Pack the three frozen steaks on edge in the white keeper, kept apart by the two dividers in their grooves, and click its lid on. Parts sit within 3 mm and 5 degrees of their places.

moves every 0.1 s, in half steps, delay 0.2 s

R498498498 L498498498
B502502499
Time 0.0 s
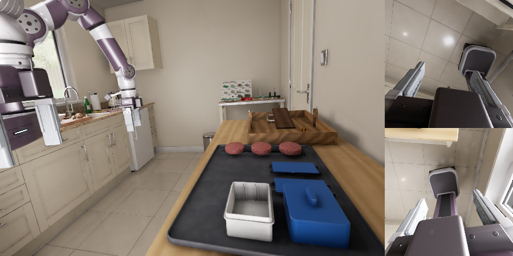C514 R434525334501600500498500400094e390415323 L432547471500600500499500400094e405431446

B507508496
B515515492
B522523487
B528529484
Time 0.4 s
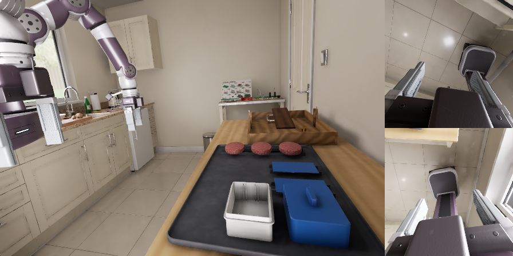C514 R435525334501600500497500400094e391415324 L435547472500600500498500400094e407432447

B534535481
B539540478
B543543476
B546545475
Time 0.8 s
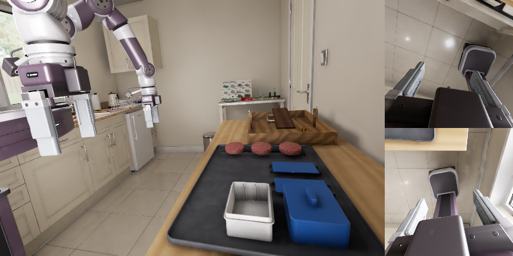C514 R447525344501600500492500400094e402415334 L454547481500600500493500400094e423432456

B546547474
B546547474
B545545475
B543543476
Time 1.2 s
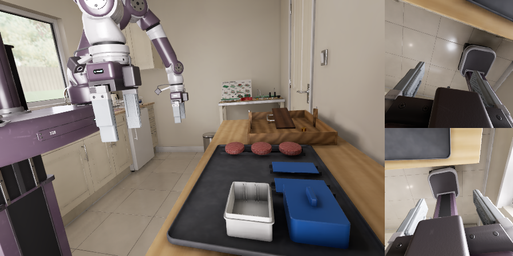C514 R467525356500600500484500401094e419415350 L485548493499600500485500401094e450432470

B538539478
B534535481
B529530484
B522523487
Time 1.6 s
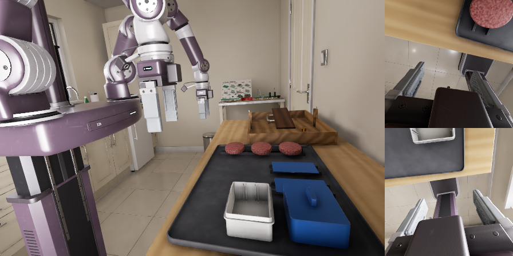C514 R485525366500600500477500403094e438415363 L512548501499600500478500402094e477431480

B515516491
B508508496
hold
hold
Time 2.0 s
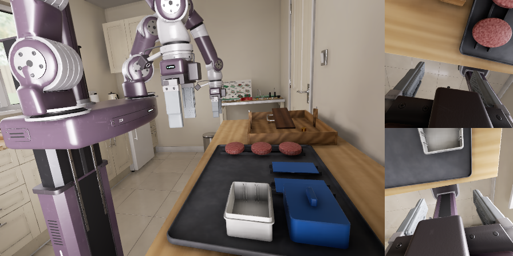C514 R494525371500600500474500404094e448415370 L526548504499600500475500403094e492431486

hold
hold
hold
hold
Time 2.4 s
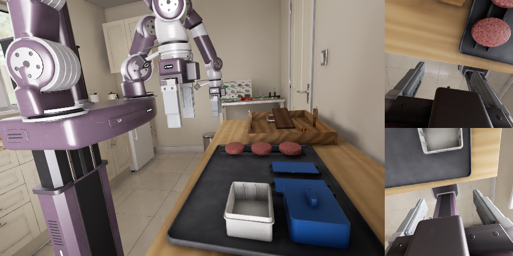C514 R493525370501600500474500404094e448415370 L525547503500600500475500403094e493431486

hold
hold
R500500500502500498500 L500500476
R506500503 L507506450500500498500
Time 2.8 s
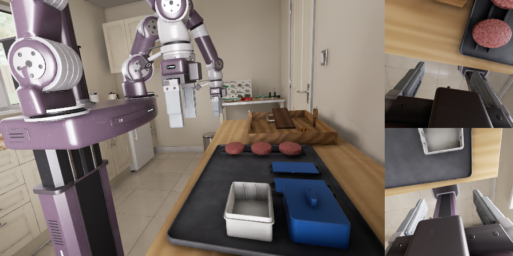C514 R494525370500600500474500404094e449415370 L526548504499600500475500403094e493432486

R512500502504500499500 L514512423499500496500
R515502505509500498500 L520516404499502494500
R517502505509500496500 L519518396499502496500
R519502508509500496500 L517516393497500495500
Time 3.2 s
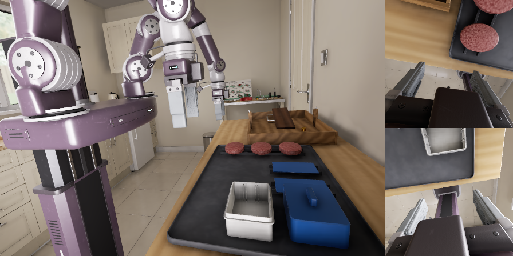C514 R496526371501600502474503404094e450416370 L529550491501600500475500403094e495432481

R519502510511502496500 L517516393497500493500
R519502510511502496500 L517518393497502493500
R519502508509500496500 L519518394497502495500
R519502508509500498500 L519518394497502495500
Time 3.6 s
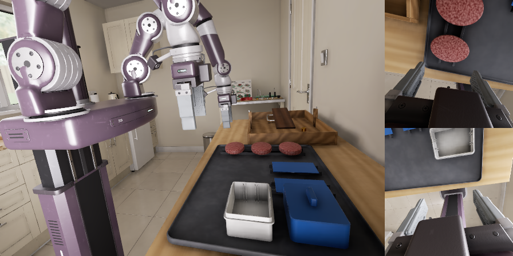C514 R500526373504599510473511404094e453417369 L533554469505600500474501403094e500434468

R519502510509500498500 L519518394495502493500
R519502510509500496500 L519516394
R519502510509500496500 L519516394497500495500
R519500510509500496500 L520516392497502493500
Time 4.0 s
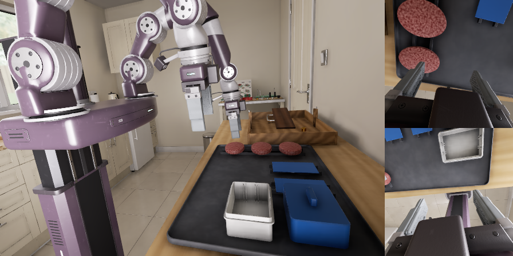C514 R505527375506598516474517405094e456418368 L538559446509600498473501404094e504438453

R519500510509502496500 L519518394497502493500
R519502508509502496500 L519518394497500495500
R519502510509500498500 L519518394495502495500
R517500509509500498500 L519516394495502495500
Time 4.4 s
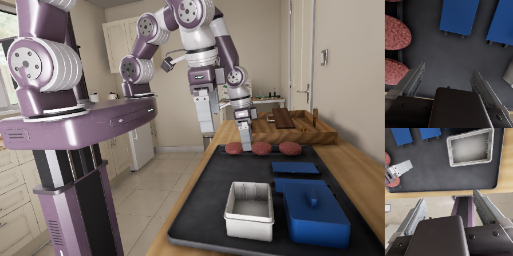C514 R510528377509597523474525407094e459420368 L543563422512599498472501404094e505444438

R513500508509500498500 L519516398497502495500
R509500506 L518516404497502493500
R504500503502500498500 L514512423
L508508445
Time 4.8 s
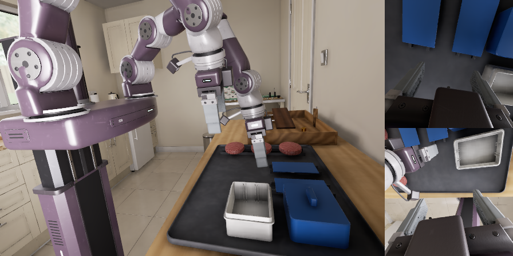C514 R514528379511595529474531408094e462422367 L547567400515599496471501404094e505452425

L505502472498500498500
L501500492
hold
hold
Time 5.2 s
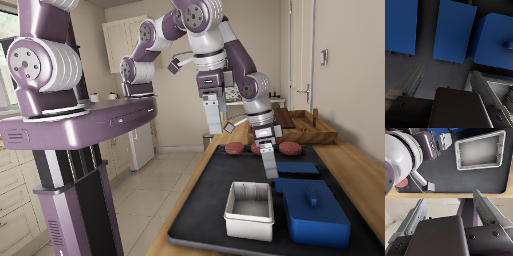C514 R514528379511595530474532409094e462422366 L549569390517598496471501404094e504458418

hold
hold
R498496502 L497496504
R495496503
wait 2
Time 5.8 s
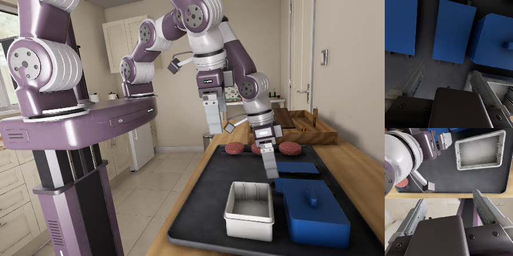C514 R514528379511595530474532409094e462422366 L549569390517598495471500404094e504458418

hold
L502512502500500500494
L504528503
L506540501
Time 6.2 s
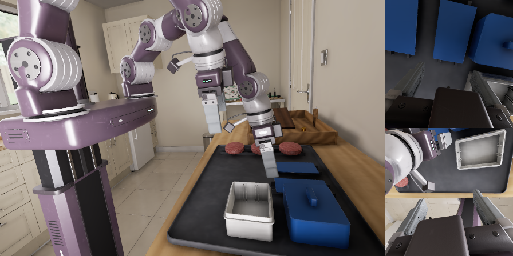C514 R514528379511595530474532409094e462422367 L549569390517598495471500404094e504458418

L508546501
L508542501
L504534499
L502522498
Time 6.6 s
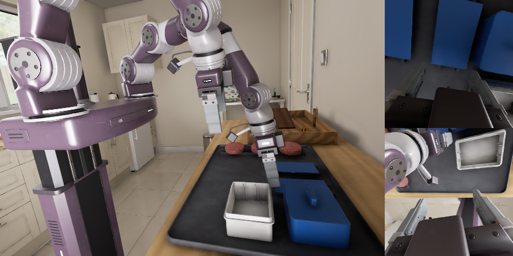C514 R514528379511595530474531409094e462422367 L551577390517598495471501404088e507465417

L500514500
hold
hold
hold
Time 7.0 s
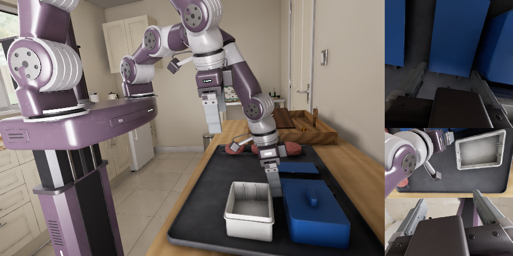C514 R514528379511595530474532409094e462422367 L552583390517598495471501404088e508471417

R498498500500500500460 L498498502500500502460
R498498500500500500460 L498498502500500502460
R498498502500500500460 L500498500500500500460
R498498502500500500462 L500500500500500500490
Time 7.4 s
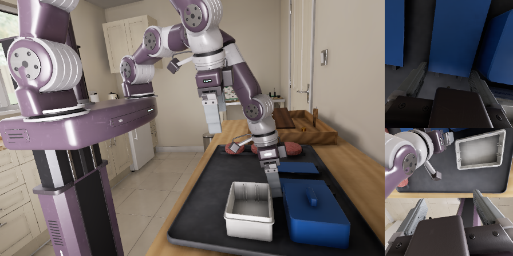C514 R514528379511595530474532409093e462422366 L552583390517598495471500404079e508471417

L498498502500500500490
L498498502500500500490
R503500505502500498500 L498490502
R513500508505502495500 L498476502
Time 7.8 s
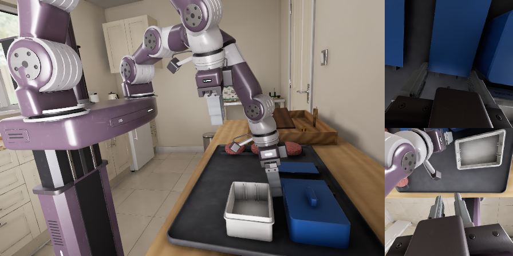C514 R514528379511595530474532409024e462422366 L552583390517599495471500404079e508471417

R526502513512502492500 L495458505494500501500
R540504517516502489500 L487440514485498503500
R549504521521504486500 L479432525477498506500
R553502524523504484500 L475436534472498507500
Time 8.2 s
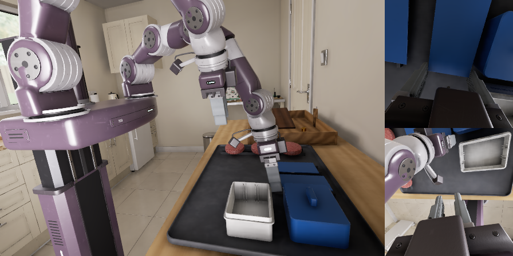C514 R517528381514593534475537410024e464423366 L552578390516598493471498404079e508466418

R555504524523504484500 L475442536470498509500
R555504524525504484500 L473444536468498508500
R555502522526504482500 L471444535466498508500
R555502520524504482500 L472442533466500508500
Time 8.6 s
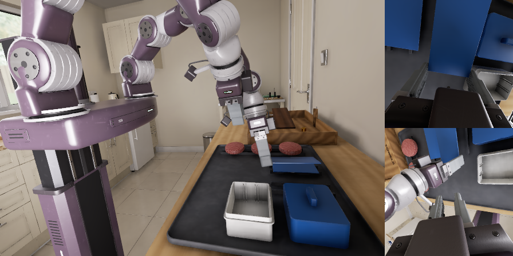C514 R529530385524584548478553419024e470429364 L547565396512596474473478406079e505452430

R553502520524504482500 L474442532466500508500
R551502520523504484500 L474444532466498508500
R546500517521504486500 L477450528470498507500
R534500512516504489500 L482462523479500506500
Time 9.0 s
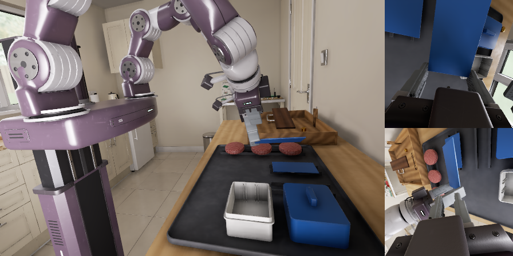C514 R541530390535570562483570430024e477438361 L541552403507587450476453415079e499445444

R519500508512504492500 L487476514487500504500
Re502510498 L493488505e507494507
R500496500
hold
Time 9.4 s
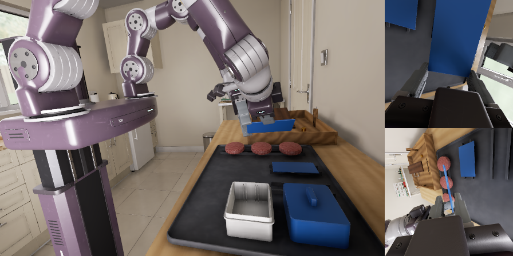C514 R549531393542559569488579440024e482444360 L537544408505577437479439424079e497442452

hold
hold
R504508513500498500500
R509518526502496500500
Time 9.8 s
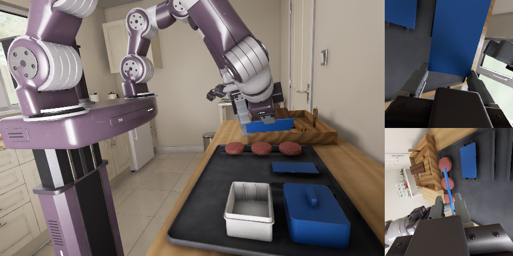C514 R550531393542558569488579440024e481444360 L537544408505577437479439424079e497441452

R513522531
R515522527
R510518522500500498500
R505510515
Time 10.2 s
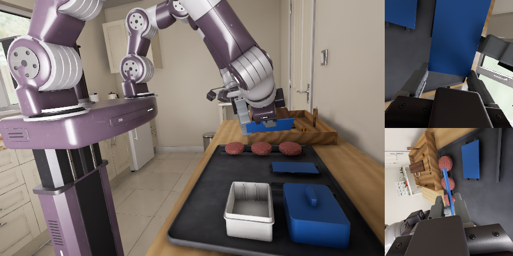C514 R552535398541558571489580441024e484448362 L537544408505577437479439424079e497441452

R501504508
hold
R498498500
R498498500500500500476
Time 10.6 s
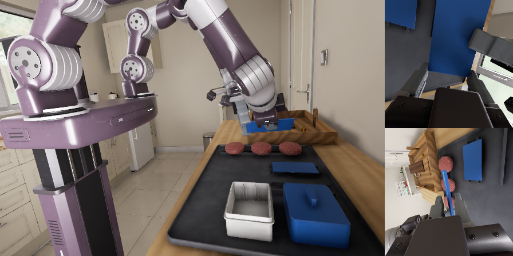C514 R554537401541557571490580441024e486451364 L537544408505577436479439424079e497441452

R498498500
hold
hold
L498498500498500500515
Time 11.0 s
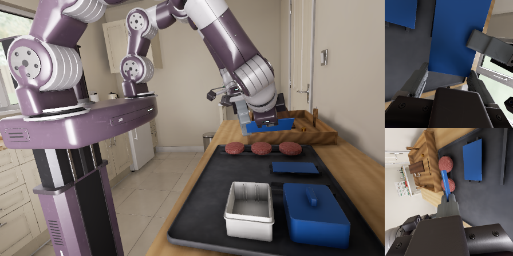C514 R554537401541558571489580441002e486451364 L537544408505577437479439424079e497441452

hold
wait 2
L498498502
L497492508
R496498499 L496482513
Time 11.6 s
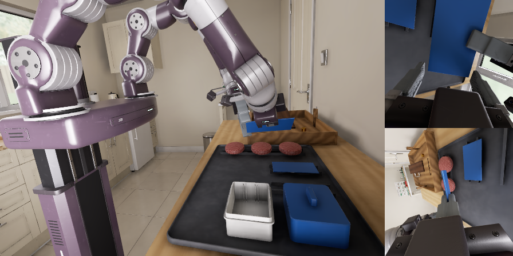C514 R554537401541557571489580441002e486451364 L537544408505577436479438424094e497442452

R493500495496494497500 L496472522
R488500488491486494500 L497466528502500500500
R484502479487480492500 L499466530504502501500
R480504474484474489500 L505474529506502501500
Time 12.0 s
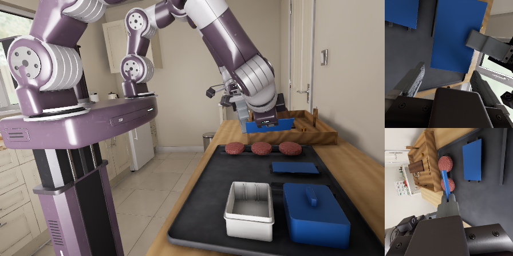C514 R554537401540558571491579440002e486451364 L537541411505577436479438424094e496439454

R479506470482470487500 L512496521510502500500
R479506470482470487500 L519514510514502501500
R479506470482472489500 L522526504518502501500
R479506470482472489500 L522530502518502499500
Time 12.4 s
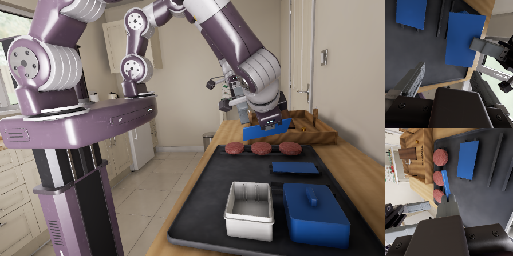C514 R550538395532563570510572431002e486451361 L539536417504580440478442422094e494435457

R479506472482470489500 L522532500516502499500
R479504470482470489500 L522532500516502499500
R479504470482470489500 L520532500516502499500
R479506470480470488500 L520532500516502499500
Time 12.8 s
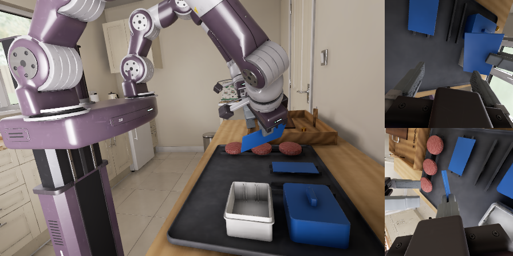C514 R546540388523571567532559426002e485450358 L544543418502587451477452415094e499439453

R479506470480472488500 L522532500516502499500
R479504470482472489500 L522530500516502499500
R479504470482470489500 L522530500516502499500
R479506468482470487500 L520532500516502499500
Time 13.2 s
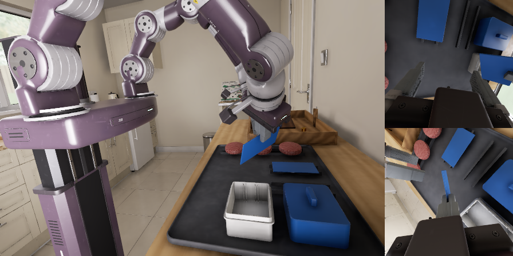C514 R542542381516578560553544428002e484449357 L549551418502592462475463410094e505444449

R481506468482472487500 L520532500516502499500
R481506470482472489500 L522530500516502499500
R479506470480470488500 L522530500518502499500
R481506470480470488500 L522530502518502499500
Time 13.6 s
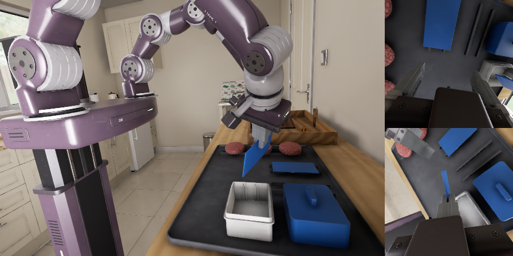C514 R538544374512585552572529437002e483447356 L555558418501597474474475407094e510450445

R481504468482472489500 L522530500516502499500
R481504468482472489500 L522530500514500499500
R481506468482472489500 L520530500516502499500
R483510472482472489500 L518528501516502501500
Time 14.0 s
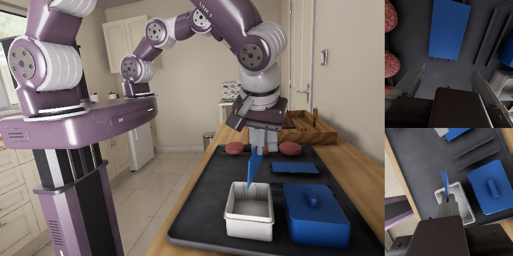C514 R534545367509591541587513452002e481445355 L560565418500599487472488405094e514458440

R488516479485480491500 L516522501512502500500
R490522488491488496500 L510514502508500499500
R495516495 L504506501
L500502500500500498500
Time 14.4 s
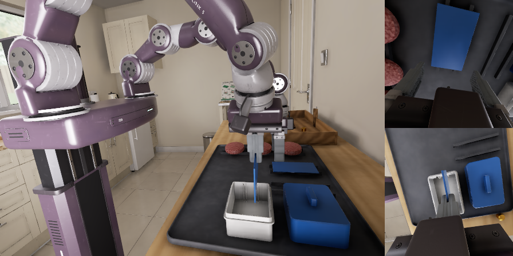C514 R531548361510595531595500468002e479444355 L565572418499600499471499404094e517467436

hold
R498496502500500498500 L498496502
hold
hold
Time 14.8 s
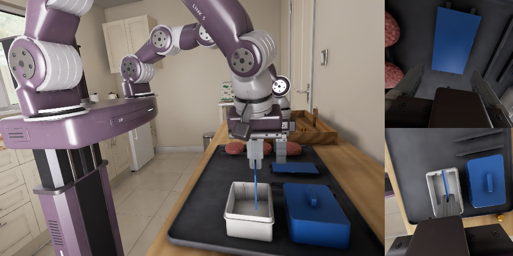C514 R530550360509595530596500470002e480445355 L566573418500600500471500404094e517468435

R496504501
R495510503500500502500
R498512502
R498512502
